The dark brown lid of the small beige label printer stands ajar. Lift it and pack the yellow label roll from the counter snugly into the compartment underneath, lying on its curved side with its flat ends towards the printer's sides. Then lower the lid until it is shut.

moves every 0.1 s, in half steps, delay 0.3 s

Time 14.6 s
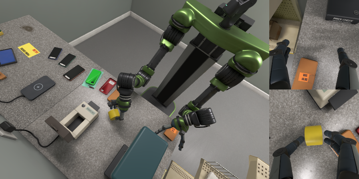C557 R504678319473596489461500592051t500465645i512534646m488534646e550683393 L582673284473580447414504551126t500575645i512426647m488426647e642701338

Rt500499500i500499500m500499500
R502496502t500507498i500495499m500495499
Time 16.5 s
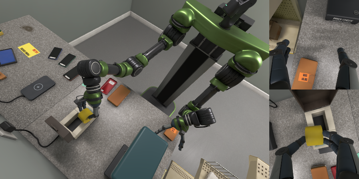C557 R463658307473590466424502565041t500472644i512529646m488529646e523643390 L582673284473580447414504551126t500575645i512426647m488426647e642701338

hold
hold
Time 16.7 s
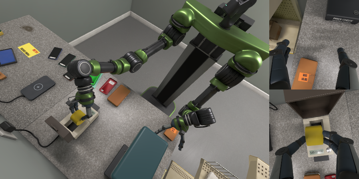C557 R457659306473589462420501560041t500472644i512529646m488529646e520636390 L582673284473580447414504551126t500575645i512426647m488426647e642701338

hold
R504498502
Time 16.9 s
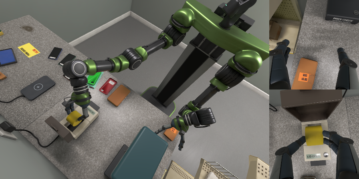C557 R454659305473588460418501557041t500472644i512529646m488529646e520633390 L582673284473580447414504551126t500575645i512426647m488426647e642701338

hold
hold
